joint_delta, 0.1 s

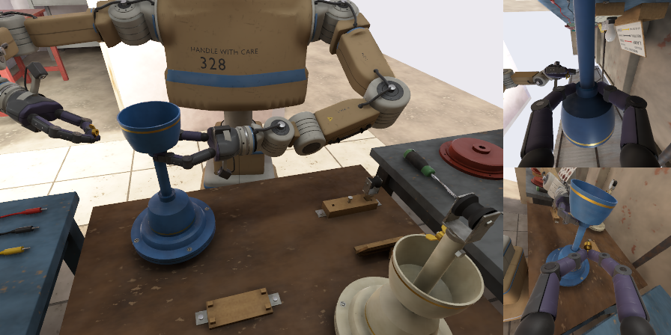R joints 66 82 -61 106 -32 43 137, 419 -276 983, 30 89 -33, 93 -20 31, 0, tips 0 -6 146, 0 7 146. L joints 69 17 -94 93 14 0 -24, 441 -143 965, 29 -96 7, 96 29 0, 28, tips 0 22 145, 0 -22 146. Torso joints 393. Base. Camera 889 9 1263, -79 3 -61, 4 100 1

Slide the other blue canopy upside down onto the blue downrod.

R501500500500499500500500t500510495i500484492 L470491489466518529480485t500477490i500532485 B500500500
